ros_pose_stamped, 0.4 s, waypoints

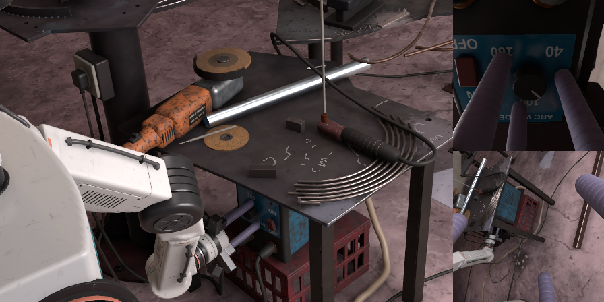R 681 -332 736, 50 75 -44, 82 -57 -2, 116. L 645 512 292, 97 25 0, -24 94 -22, 50. Camera -13 -632 1377, 39 72 -57, 85 -53 -8
right_pose: {position: {x: 0.6807, y: -0.3319, z: 0.7365}, orientation: {x: -0.754, y: -0.388, z: -0.465, w: 0.255}}
right_gripper: {position: 0.1160}
left_pose: {position: {x: 0.6455, y: 0.5118, z: 0.2916}, orientation: {x: -0.166, y: 0.687, z: 0.012, w: 0.707}}
left_gripper: {position: 0.0505}

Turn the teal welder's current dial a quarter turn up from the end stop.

right_pose: {position: {x: 0.6808, y: -0.3316, z: 0.7366}, orientation: {x: -0.753, y: -0.389, z: -0.465, w: 0.254}}
left_pose: {position: {x: 0.6070, y: 0.5004, z: 0.2920}, orientation: {x: -0.231, y: 0.670, z: 0.081, w: 0.701}}
left_gripper: {position: 0.0585}
